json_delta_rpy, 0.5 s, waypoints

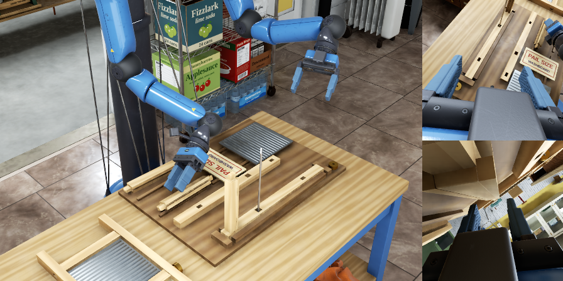R 432 -337 60, 16 -88 -44, 89 -7 45, 45. L 611 66 261, 20 -77 -60, -97 -25 0, 94. Base. Camera 1328 -1192 1055, -55 62 -56, 75 66 -1

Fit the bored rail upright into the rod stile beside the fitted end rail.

{"right": {"position": {"x": 8.5, "y": -0.6, "z": -16.0}, "rotation": {"roll": -0.2, "pitch": 0.4, "yaw": 0.0}}, "left": {"position": {"x": 0.3, "y": -0.6, "z": -0.4}}, "base": {"forward": 0.0, "left": 0.1, "turn_left": 0.0}}
